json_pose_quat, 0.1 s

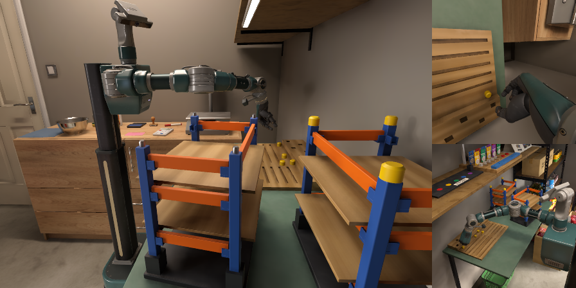R 723 44 112, 67 -25 -69, -33 74 -59, 14, tips 15 26 125, 15 67 126, 6 44 74, -10 40 66, -22 39 59. Base. Camera 510 -1112 400, -6 95 -31, 100 5 -2
{"arm": {"position": [0.723, 0.044, 0.112], "rotation": [0.310, -0.269, 0.880, -0.238], "gripper": 0.014, "thumb": [0.015, 0.026, 0.125], "index": [0.015, 0.067, 0.126], "middle": [0.006, 0.044, 0.074], "ring": [-0.010, 0.040, 0.066], "little": [-0.022, 0.039, 0.059]}, "base": [0.000, 0.000, 0.000]}

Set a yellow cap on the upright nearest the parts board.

{"arm": {"position": [0.729, 0.043, 0.106], "rotation": [0.299, -0.213, 0.908, -0.201], "ring": [-0.010, 0.041, 0.065], "little": [-0.021, 0.039, 0.059]}}
